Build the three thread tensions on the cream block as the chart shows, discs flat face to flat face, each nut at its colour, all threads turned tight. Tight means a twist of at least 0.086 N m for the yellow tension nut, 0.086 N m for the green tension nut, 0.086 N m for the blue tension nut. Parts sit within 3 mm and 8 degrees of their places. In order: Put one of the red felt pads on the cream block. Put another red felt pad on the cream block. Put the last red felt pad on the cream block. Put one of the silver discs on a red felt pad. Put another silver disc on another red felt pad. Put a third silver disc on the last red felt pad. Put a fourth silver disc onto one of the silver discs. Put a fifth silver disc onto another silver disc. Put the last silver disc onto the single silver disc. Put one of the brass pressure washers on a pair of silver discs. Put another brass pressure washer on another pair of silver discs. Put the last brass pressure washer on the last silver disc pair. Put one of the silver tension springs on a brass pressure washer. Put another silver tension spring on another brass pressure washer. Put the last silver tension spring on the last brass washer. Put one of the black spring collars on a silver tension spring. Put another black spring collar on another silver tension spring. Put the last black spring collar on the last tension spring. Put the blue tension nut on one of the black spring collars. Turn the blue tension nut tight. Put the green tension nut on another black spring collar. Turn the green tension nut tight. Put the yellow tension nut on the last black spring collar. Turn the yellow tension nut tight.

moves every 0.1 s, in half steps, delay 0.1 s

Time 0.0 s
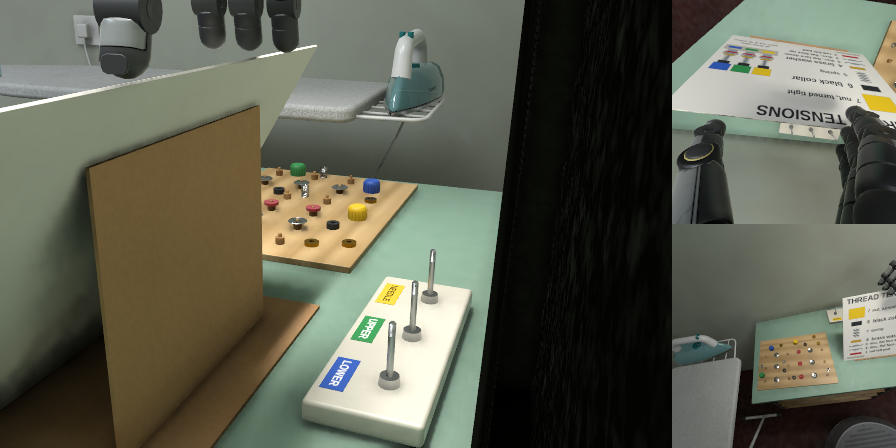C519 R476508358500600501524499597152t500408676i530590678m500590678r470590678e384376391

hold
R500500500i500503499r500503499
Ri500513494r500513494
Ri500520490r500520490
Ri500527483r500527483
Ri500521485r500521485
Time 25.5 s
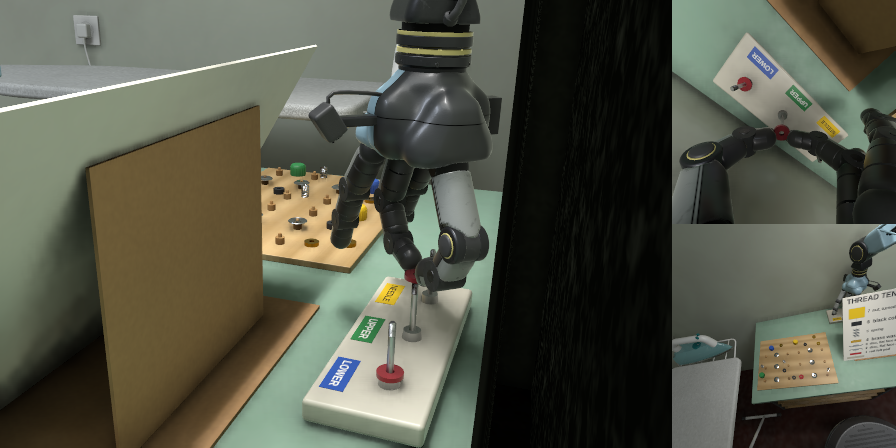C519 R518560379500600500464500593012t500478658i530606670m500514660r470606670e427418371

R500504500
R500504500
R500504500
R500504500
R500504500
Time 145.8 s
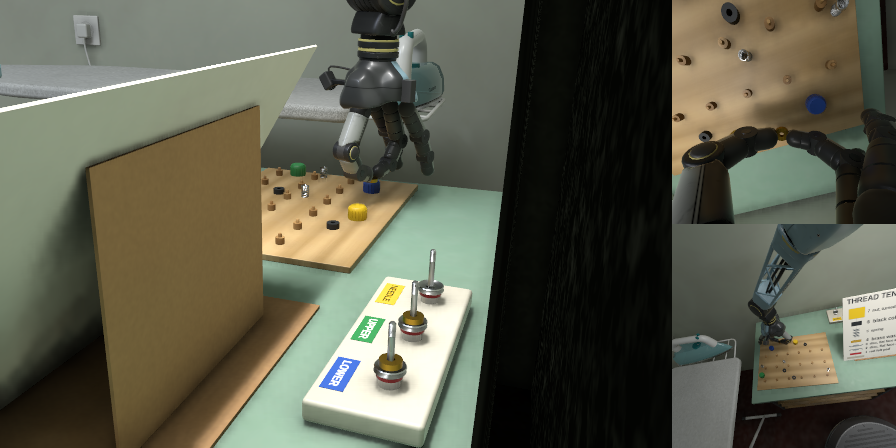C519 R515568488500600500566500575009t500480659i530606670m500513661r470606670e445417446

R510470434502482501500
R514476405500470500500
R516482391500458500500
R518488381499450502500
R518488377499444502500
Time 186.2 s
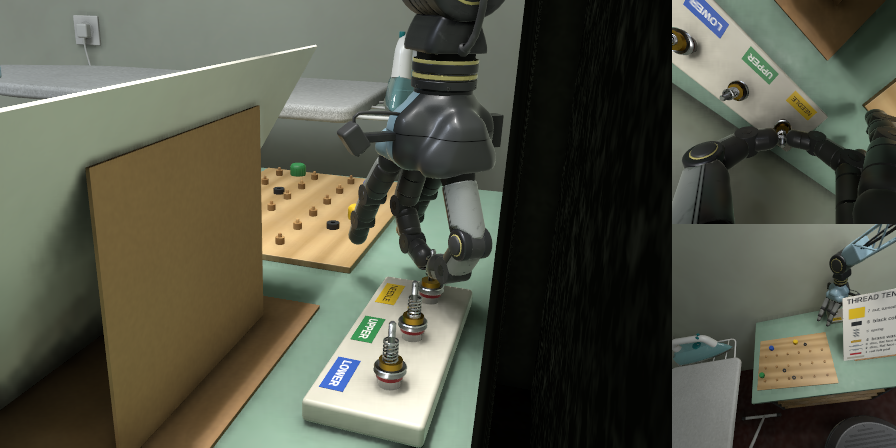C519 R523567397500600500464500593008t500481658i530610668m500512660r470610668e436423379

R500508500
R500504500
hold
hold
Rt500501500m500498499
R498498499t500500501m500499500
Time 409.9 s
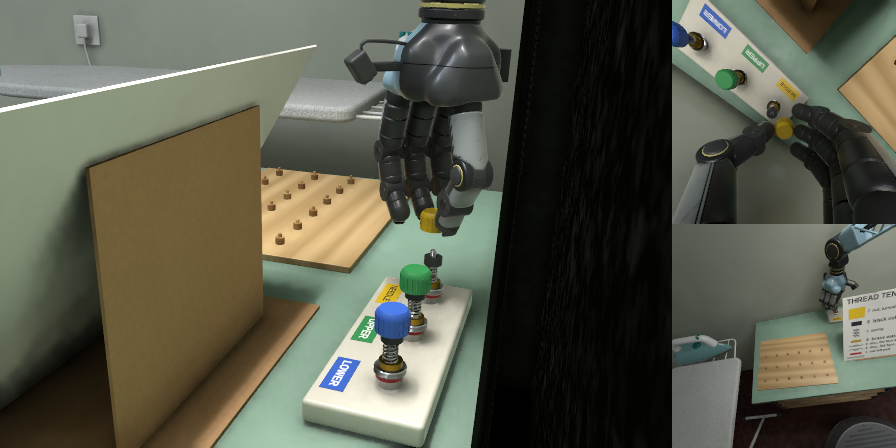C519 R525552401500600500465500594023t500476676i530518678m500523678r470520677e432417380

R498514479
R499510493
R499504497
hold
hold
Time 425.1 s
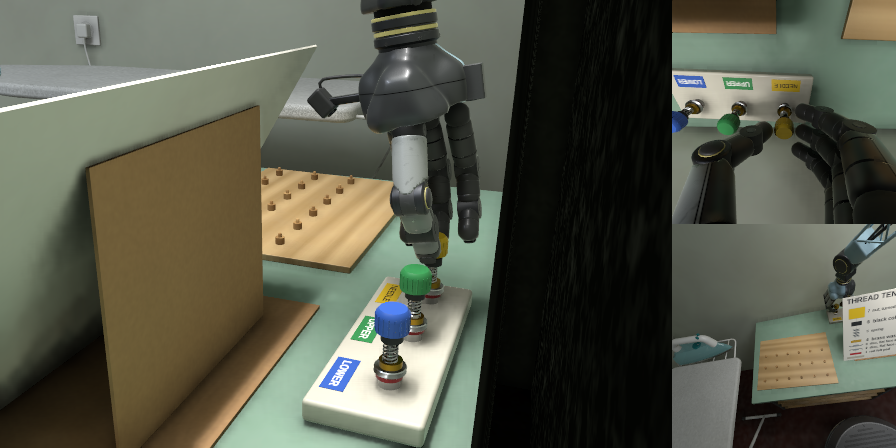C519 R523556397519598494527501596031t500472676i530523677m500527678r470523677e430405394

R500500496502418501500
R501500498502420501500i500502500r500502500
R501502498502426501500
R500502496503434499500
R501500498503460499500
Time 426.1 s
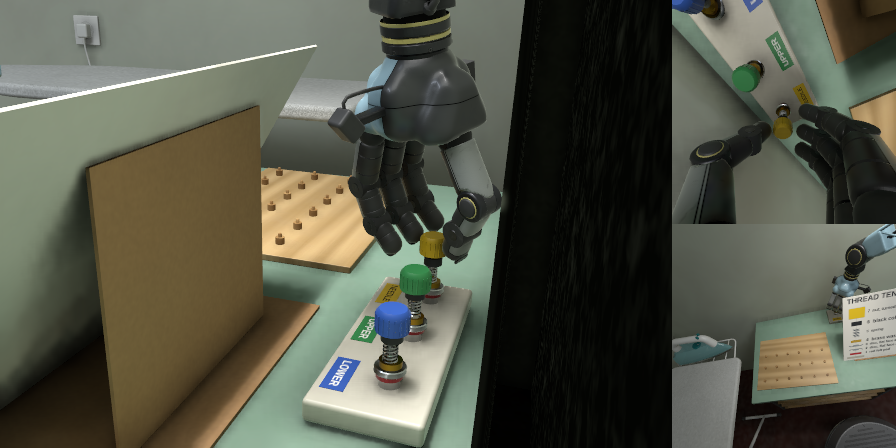C519 R523556397516598513439500579033t500471676i530527678m500527678r470528678e422419364

hold
R500500500500502500500t500503500i500497500m500495499r500497500
R501500498500504500500t500505500i500496500m500494500r500495500
Ri500496500r500495500
R500500500500504500500t500504500i500496500m500495500r500495500
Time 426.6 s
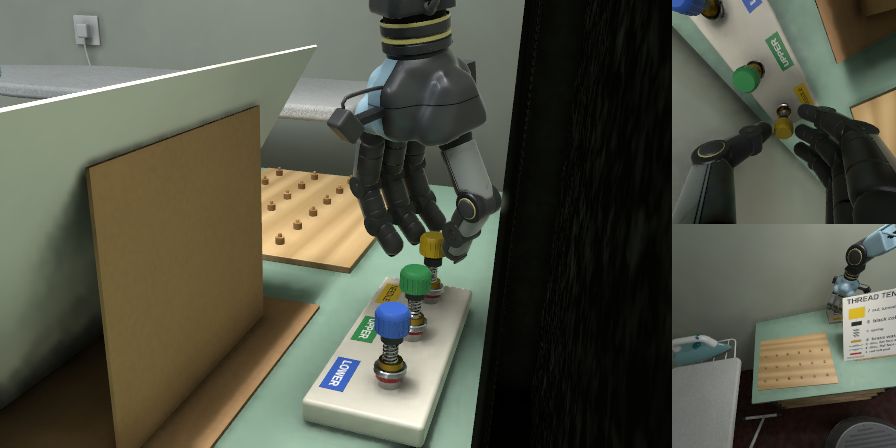C519 R523556397516598513440500580030t500472676i530526678m500525678r470526678e422419364

Rt500505500i500496500m500499499r500495500
R500500500500506500500t500499500i500496500
R500500500500526500500t500502499i500501500m500497499r500500499
R499500502500548500500t500505498i500500499m500495499r500500499
R499500506498564499500
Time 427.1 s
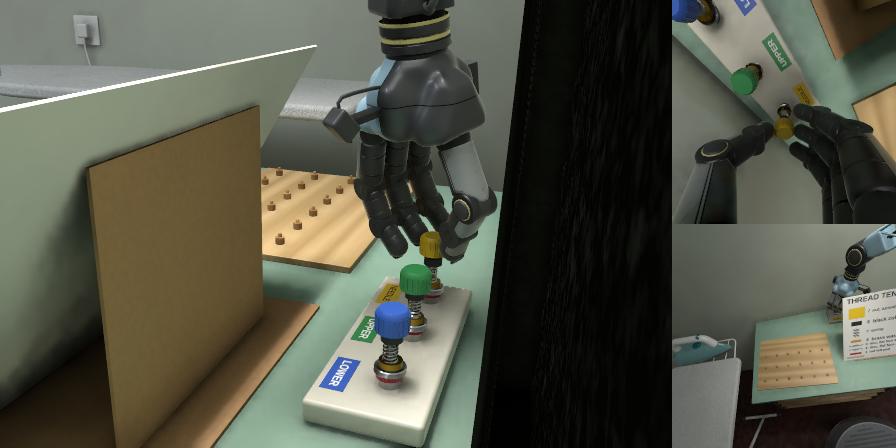C519 R523556396517598511448499586025t500475676i530520678m500523678r470519678e423417366

R498500504498574499500i500499500m500495499r500499500
R500498504500578500500t500505499
R500498504500582500500
R500500504498582499500e527476596
R502498505497584501500i500499500m500494499
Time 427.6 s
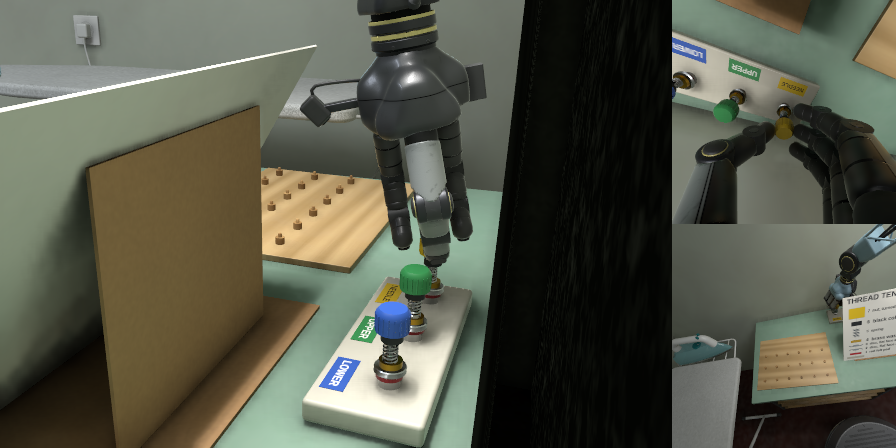C519 R523557397520598498513499599023t500476676i530520678m500522678r470519677e428407388

R503500503499586502500r500499500
R503500503498582499500
R501498503497574501500t500506498
R502500501497554501500
R502500501499526502500
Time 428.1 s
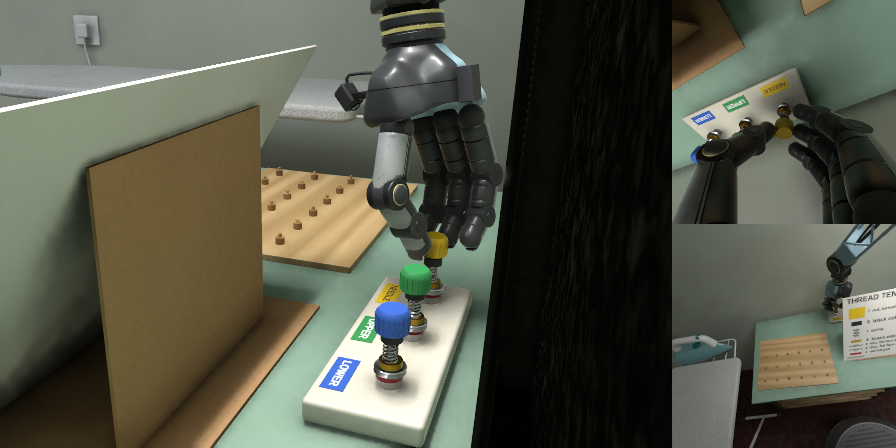C519 R523556397513598485577500564022t500476676i530519677m500522679r470518677e434405409

hold
hold
R500500500498500499500
hold
hold
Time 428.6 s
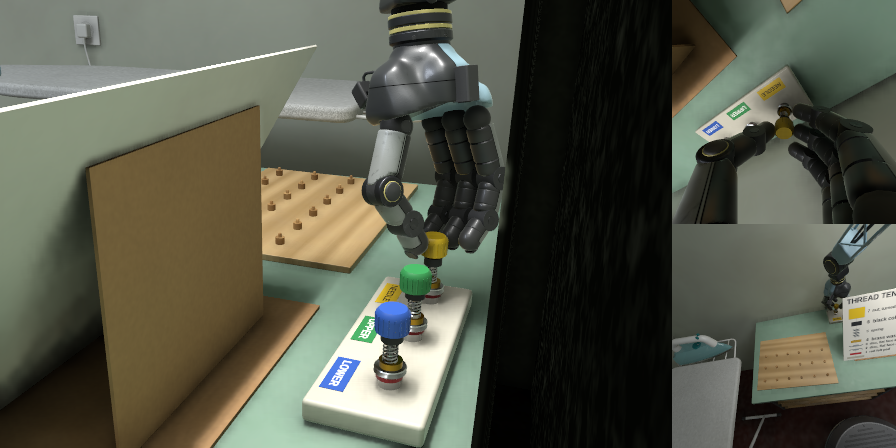C519 R524556397511598483584500554022t500476676i530519677m500522679r470518677e435405412

R500500500500498500500t500503499m500497499
R500500500500492500500t500499500m500499500
R498500499500474500500i500501500m500501500r500501500
R498500499500452500500
R497500497500432500500t500499500i500502500m500502500r500502500
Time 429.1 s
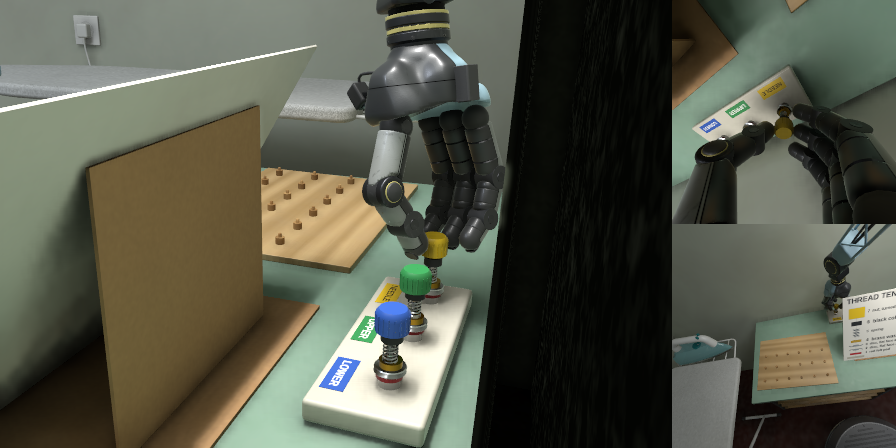C519 R524556397513598483579500561024t500475676i530520677m500523679r470518677e435405411

R499500497502420501500t500499500i500502500r500502500
R499500497502414501500t500495500i500506500m500505500r500506500
R497500497502414501500t500495499r500507500
R499500497502416501500t500496500r500506501
R500500496502418501500t500499500i500503501m500500499
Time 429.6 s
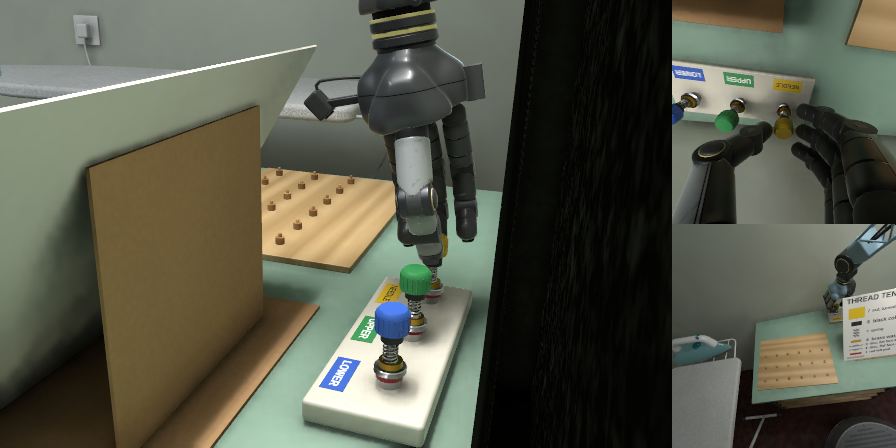C519 R523556397520598496519501598033t500471676i530525678m500527679r470524677e429406391

R500502496502420501500
R500502496503422499500r500501500
R502500496503428499500
R502500496502446501500
R500500500500474500500
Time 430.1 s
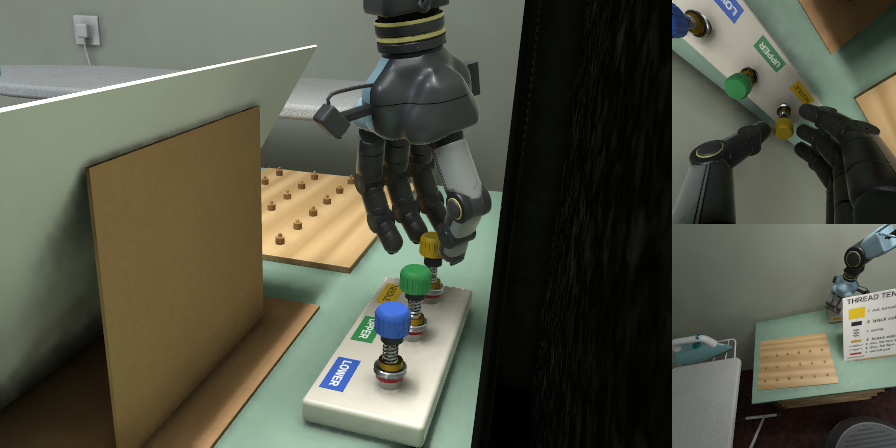C519 R523556397518598510449500586034t500470676i530527678m500527678r470527678e423416367

hold
hold
hold
Rt500503500i500496500m500497500r500497500
R499500502502502501500t500505500i500494500m500495500r500495500
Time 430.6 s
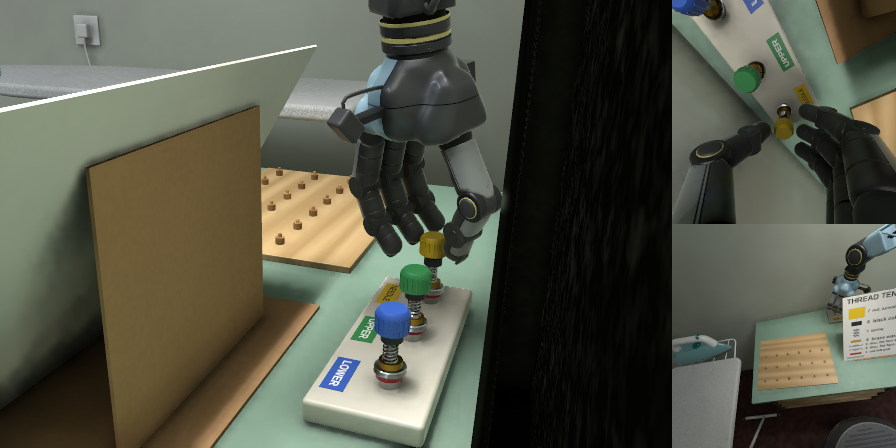C519 R523556397516598512440500580034t500470676i530527678m500527678r470527678e422419364

R499500502500504500500i500494500m500495500
R500500500500504500500t500505500i500494500m500495500r500495500
R500500500500504500500t500505500m500495500r500495500
R500500500500508500500t500502500i500499500m500499500r500500499
R499500502500524500500t500504499i500499499m500498499r500500499
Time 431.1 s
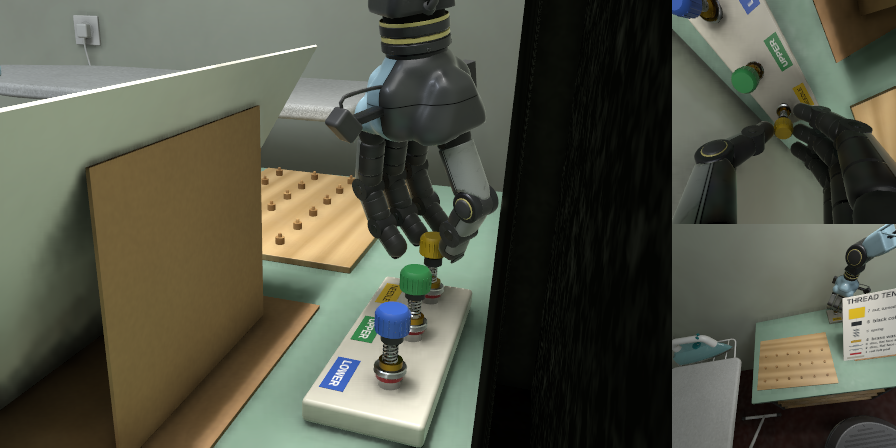C519 R523556397517598512442500581024t500475676i530520678m500522679r470521678e423418364

R499500502500546500500t500504498i500499499
R498500504500564500500t500506498i500497499m500495498r500497500
R498500504498574499500
R500500504498580499500r500498500
R500500504500582500500
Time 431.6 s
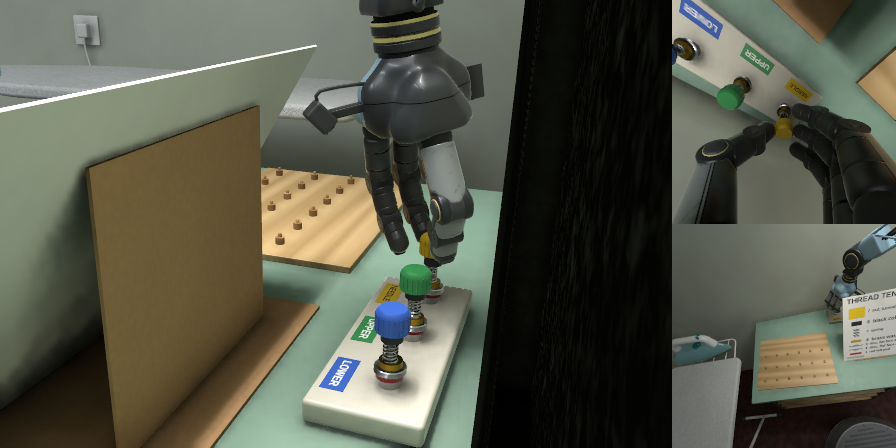C519 R523557397520598504483500598023t500476676i530517677m500522678r470519677e425410378

R500500504500582500500
R500498504498584499500m500495499
R502498505497586501500m500494499
R503498503497582501500
R503500503499574502500e523506565
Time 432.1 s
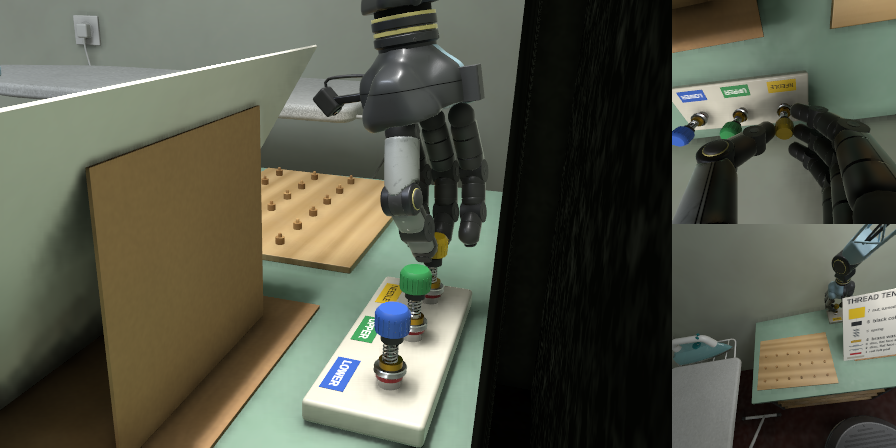C519 R523556397517598489556499583023t500477676i530516677m500523678r470518677e432404403

R501500503500554500500i500499500
R500500500498528499500
hold
hold
R500500500499496502500t500504499m500495499
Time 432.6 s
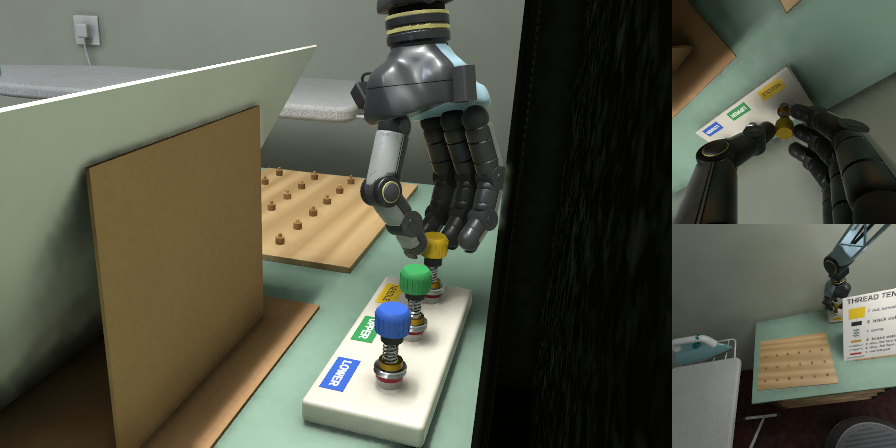C519 R523556397512598483584500554022t500477676i530516677m500523679r470518677e435405413

R500500500499492502500t500501500m500498500
R500500500500474500500t500499500m500501500
R498500499500452500500i500501500r500501500
R497500497502432501500t500499500i500502500m500501500r500502500
R499500497502420501500m500501500
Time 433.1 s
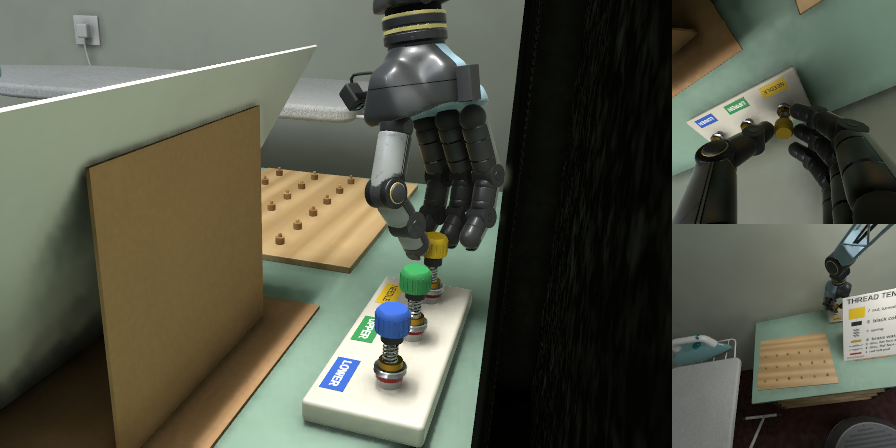C519 R523556397514598485572500569025t500475676i530516677m500523679r470518677e434404409

R500500496500414500500t500497500i500504500m500503500r500504500
R499500497500414500500t500494499i500508500m500505499r500506500
R499500497502416501500t500495500i500509501m500503500r500506501
R500500496502418501500t500498500m500502500r500505501e472536387
R500502496502418501500
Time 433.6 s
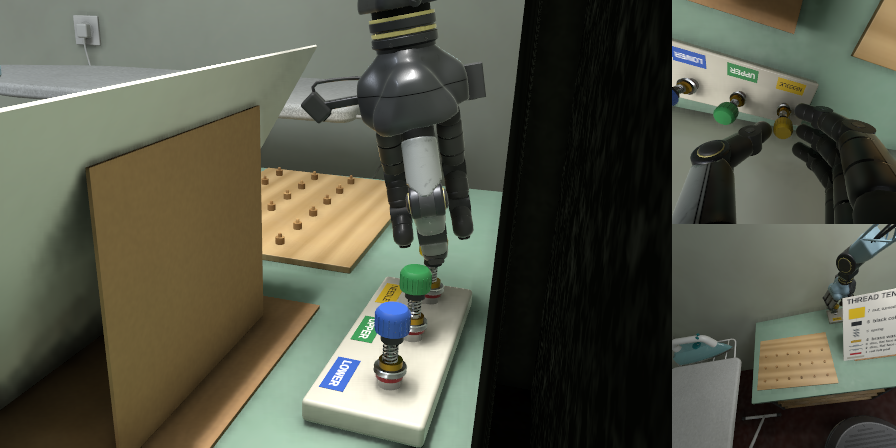C519 R523556397520598498504501600034t500470676i530524677m500527678r470525677e428407387

R500502496503422499500i500502500
R502502496503428499500
R501500498502446501500
R500500500502474501500m500500499
hold
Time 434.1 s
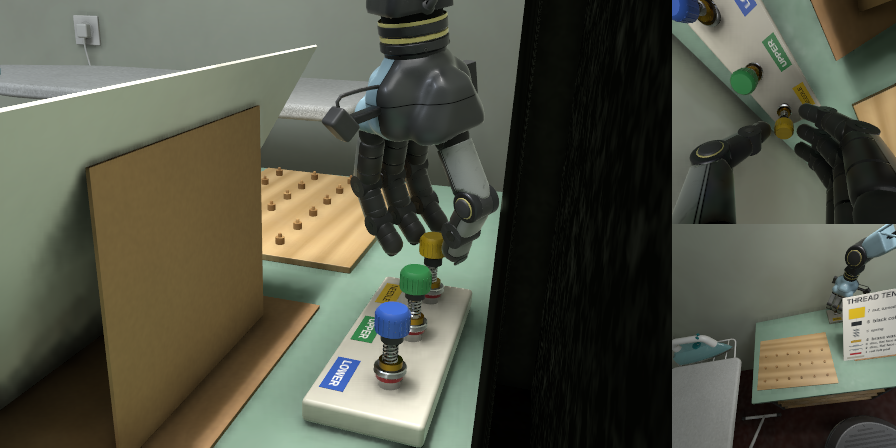C519 R523556397517598511445501583034t500470676i530527678m500528679r470527678e423419364

hold
hold
hold
R499500497t500502500i500498500m500499500r500498500
R499500497500502500500t500505500i500495500m500496500r500495500
R501500498500504500500t500505500m500492500r500495500
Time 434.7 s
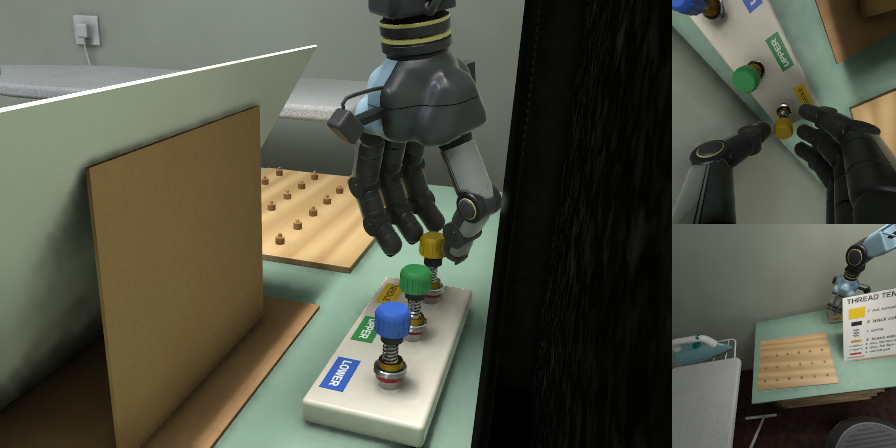C519 R523556397516598513440500580034t500471676i530527678m500528678r470527678e422419363

R500500500500504500500t500505500i500495500m500496500r500495500
R500500500500504500500t500505500i500495500m500496500r500495500
R500500500500506500500t500501500i500500499m500499500r500499500
R499500502500524500500t500503498i500500499m500498499r500500499
R499500502500546500500t500505498i500500499m500497499r500499499
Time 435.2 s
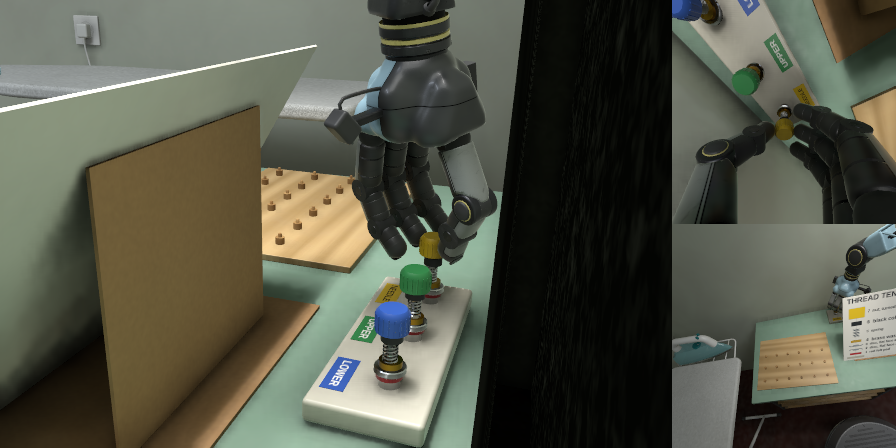C519 R523557396517598512443500582024t500476676i530520678m500523678r470520678e422419363

R498500504498566499500i500499500
R500498504498576499500i500498500m500496499
R500498504500580500500
R500498504500580500500
R500498504498582499500r500499500
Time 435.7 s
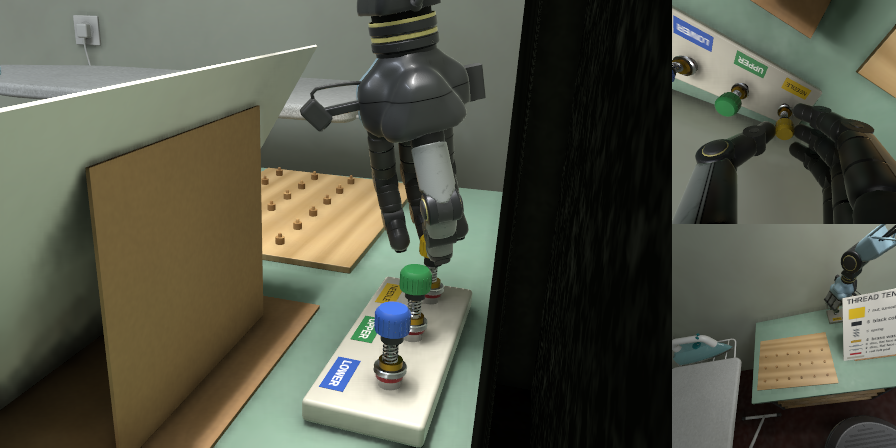C519 R523557397520598501498499600023t500477675i530519677m500523678r470519677e426409382

R502498505497584501500m500495499
R503498503497586501500
R503498503498582499500
R503498503498574499500
R502498501497554501500
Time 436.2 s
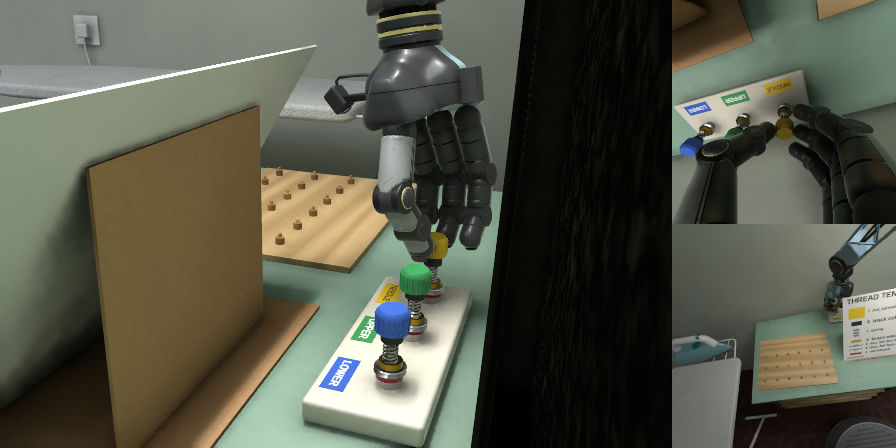C519 R523557397515598487568500574023t500477675i530519677m500523678r470518677e433404406

R502500501499526502500
hold
R500498500500500500500t500505499
hold
Rt500502499m500498499
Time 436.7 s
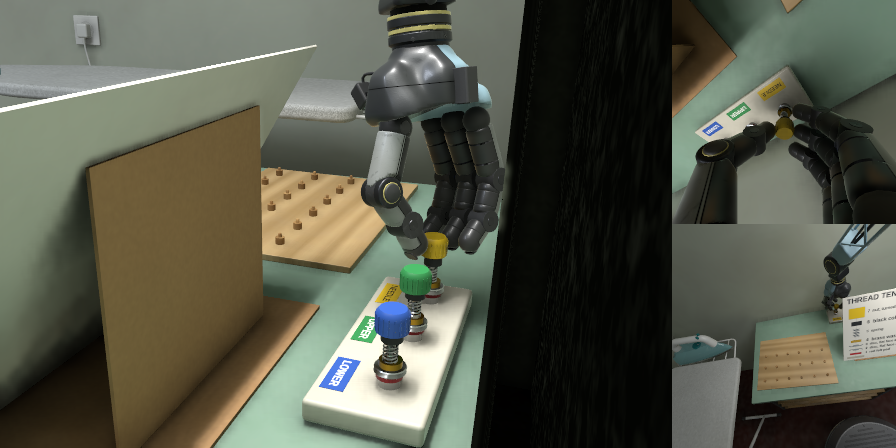C519 R523557397511598483584500555023t500477676i530519677m500523678r470518677e435405412

R501500498500498500500t500500499m500500501
R501500498500484500500t500499500i500501500m500501500r500501500
R499500497500464500500
R499500497500442500500t500499500i500502500m500501500r500502500
R497500497500424500500t500499500i500502500m500502500r500502500
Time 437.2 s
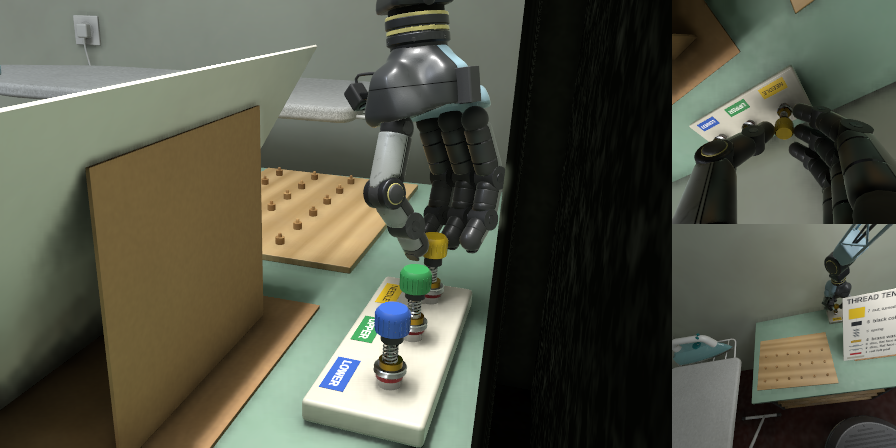C519 R524557397513598484576500565025t500475676i530520677m500524678r470519677e435405409

R497500497500416500500t500495500i500505500m500504500r500505500
R497500497500414500500t500496500i500504500r500504500
R499500497502414501500i500504501m500502500r500505501
R500500496502416501500i500503501r500504501
R500500496502418501500
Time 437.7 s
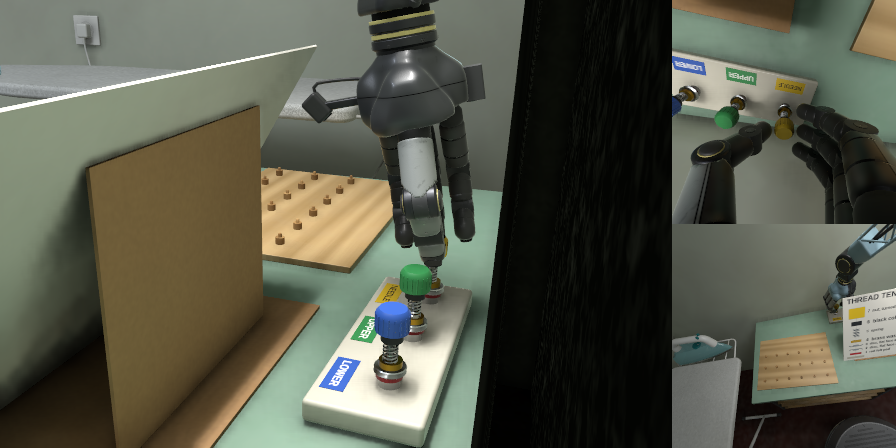C519 R523557397520598497512501599033t500471676i530524677m500528678r470524677e428406389

R499502497502420501500i500502500r500502500
R499502497503426499500
R500502496503434499500
R501500498502460501500e488538449
R502500501502486501500
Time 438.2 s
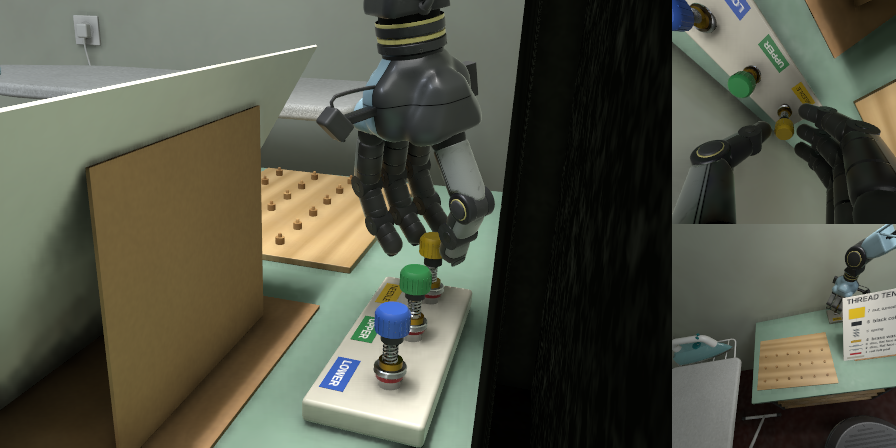C519 R523557396517598511445501583034t500471676i530527678m500528678r470527678e423417366

hold
hold
R500502500500502500500t500502500i500499500m500497499r500498500
R501502503t500505500i500496500m500494500r500495500
R501500503500504500500
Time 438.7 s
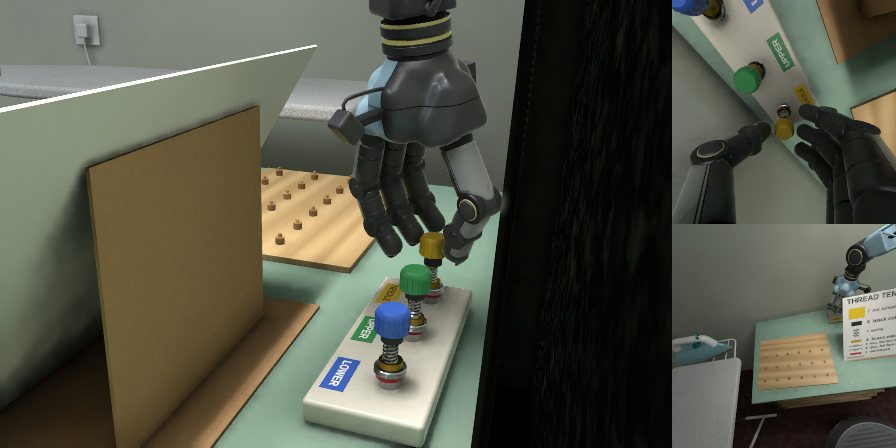C519 R523557396516598513440500580033t500471676i530527678m500527678r470527678e422420363

Rt500505500i500496500m500495500r500495500
R500498500500504500500t500505500i500496500m500495500r500495500
R500498500500508500500t500500499i500496500m500499499
R499500502500526500500t500502499i500501500m500498499r500500499
R499500502500546500500t500505498i500500499m500496498r500500499
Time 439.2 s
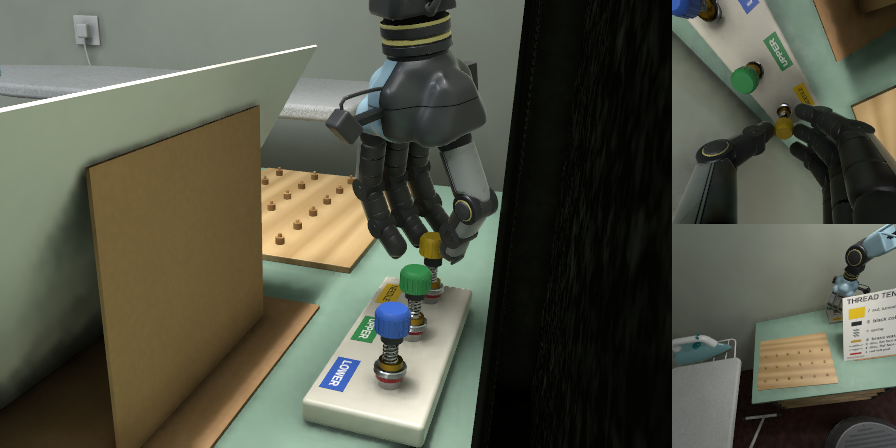C519 R524557397517598512443500582024t500475676i530521678m500522679r470520678e423419364

R499498502498564499500t500507498i500499499r500499499
R497498503498574499500r500499500
R498498504500578500500i500499500m500495499
R498498504500582500500
R498498504498584499500
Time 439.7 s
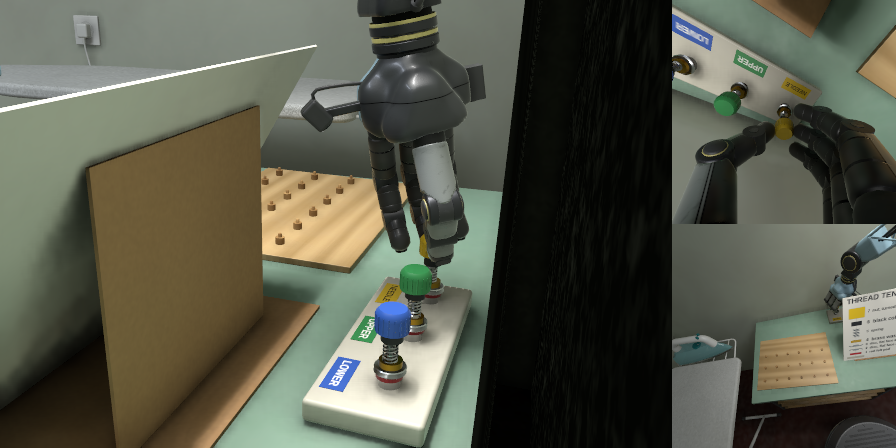C519 R523557397521598501497499600023t500476676i530520677m500522678r470519677e426409381

R500498504497584501500
R501498503497584501500
R501498503498582499500
R501498503498576499500m500494498
R502498501499554502500
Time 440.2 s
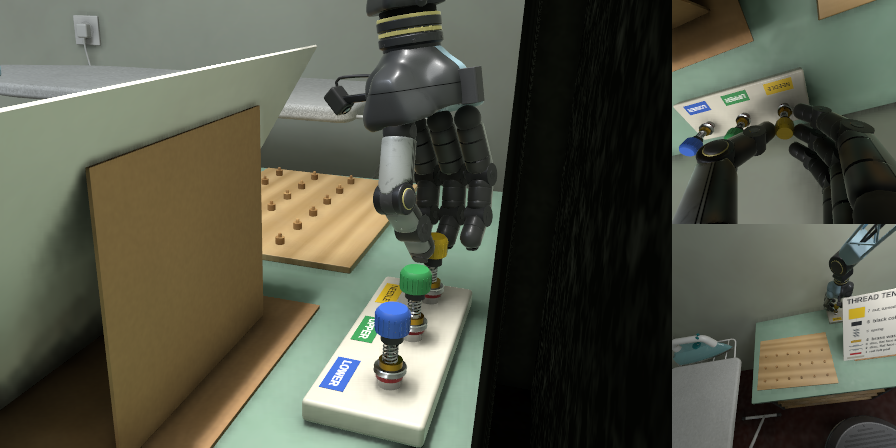C519 R523557397516598486568499574022t500477675i530520677m500523679r470519677e433404406

R502498501499526502500
hold
hold
hold
hold
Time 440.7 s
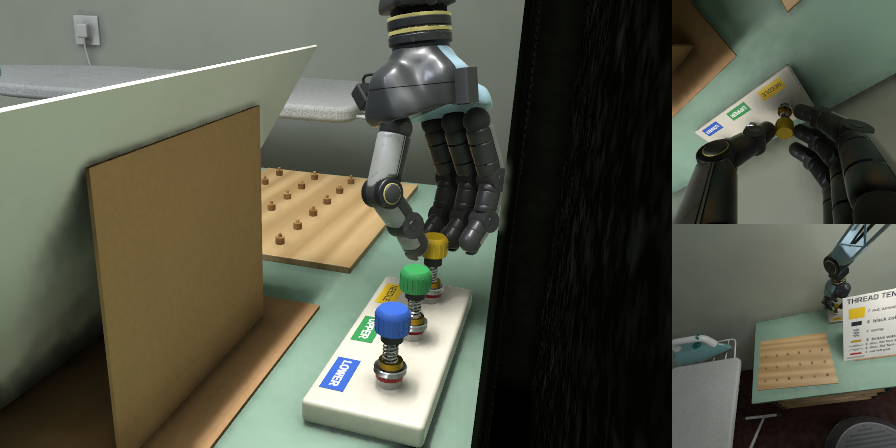C519 R524557397511598483584500555022t500477675i530520677m500523678r470519677e435405412

R500498500500498500500t500502499m500497499
R500498500500494500500t500501500m500499500
R500498500500474500500t500499500i500501500m500501500r500501500
R498498499500452500500m500501500
R499500497500432500500t500499500i500502500m500502500r500502500
R496500498500420500500i500502500r500502500
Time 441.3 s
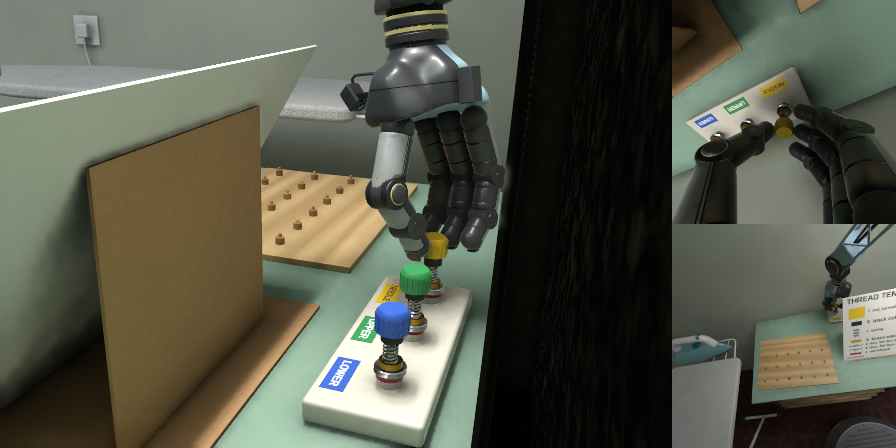C519 R524557397514598485572500569025t500475676i530521677m500524679r470519677e434405408

R499502497502414501500t500496500i500504500m500504500r500505500
R499500497502414501500t500495499r500504500
R500500496502416501500t500496499r500503500
R499502497502418501500t500498500i500502501r500503501
R499502497503420499500i500502501
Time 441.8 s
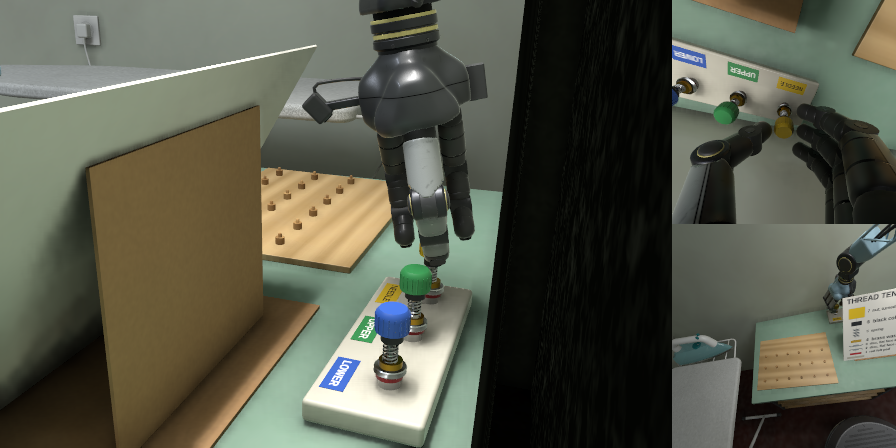C519 R524556397520598498504501600034t500471675i530525677m500528679r470524677e428407386

R499502497503422499500r500503501
R501500498502426501500i500501500m500499499
R502500496502446501500i500501500r500501500e487546435
R501502498502474501500
R500500500
